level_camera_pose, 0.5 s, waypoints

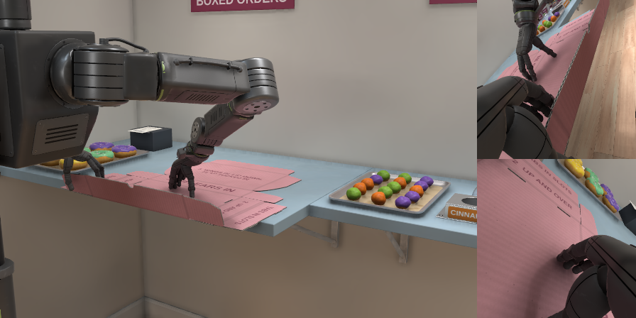R -151 400 1396, -2 100 4, -65 -4 76, 81, tips 15 -8 103, 18 89 104, 3 89 106, -11 90 102, -24 88 86. L -405 374 1365, 19 98 -8, -98 18 -13, 60, tips 12 -3 104, 17 -75 105, 4 -76 105, -10 -76 102, -23 -78 91. Base. Camera 1262, 0 22 98, 100 0 0
R462600599498600504435496576081t500500500i500500500m500500500r500500500l500500500 L399593591519598492402518487060t500500500i500500500m500500500r500500500l500500500 B500500500

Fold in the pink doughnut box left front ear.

R462603599499600502435498576081t502501501m501507499 L404590608513599501401513495060t499500500
